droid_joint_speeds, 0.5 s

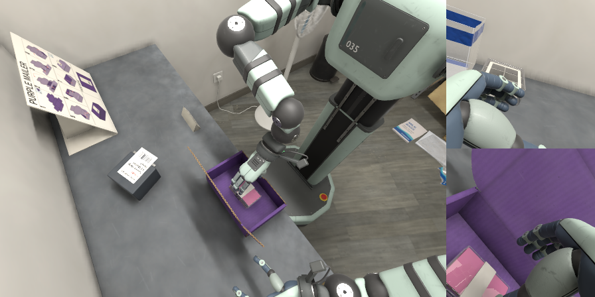R joints 80 3 75 97 73 51 -3, 455 43 900, 4 1 -100, 99 10 4, 70, tips 13 -2 104, 18 81 106, 3 81 106, -11 81 102. L joints 73 47 43 69 -43 -2 -7, 601 234 916, 30 -89 -35, -95 -32 1, 69, tips 13 2 105, 18 -80 106, 3 -80 105, -11 -81 102. Torso joints 830. Base. Camera 651 198 1510, -27 -43 -86, -85 53 0

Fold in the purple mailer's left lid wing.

[0.00, 0.00, 0.00, 0.00, 0.00, 0.00, 0.00, 0.13, 0.000, 0.000, 0.000, 0.000, 0.000, 0.000, 0.000, 0.000, 0.000, 0.000, 0.000, 0.000, -0.01, -0.01, 0.01, -0.02, 0.00, 0.00, 0.01, 0.15, 0.000, 0.000, 0.000, 0.000, 0.000, 0.000, 0.000, 0.000, 0.000, 0.000, 0.000, 0.000, 0.000, 0.000, 0.000, 0.000]
